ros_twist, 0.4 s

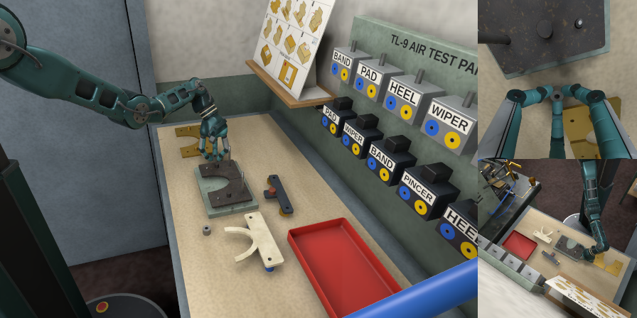R 382 425 31, 0 0 -100, -91 42 0, 16, tips 0 -17 152, 14 8 152, -14 8 152. Base. Camera 519 -482 655, -5 82 -57, 100 7 1

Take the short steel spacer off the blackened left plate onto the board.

twist: {linear: {x: 0.000, y: 0.001, z: 0.028}, angular: {x: 0.00, y: 0.00, z: 0.00}}
gripper: {position: 0.021}
thumb: {thumb_x: 0.000, thumb_y: -0.024, thumb_z: 0.008}
index: {index_x: 0.023, index_y: 0.015, index_z: 0.010}
middle: {middle_x: -0.025, middle_y: 0.015, middle_z: 0.011}
cmd_vel: {linear: {x: 0.000, y: 0.000}, angular: {z: 0.000}}
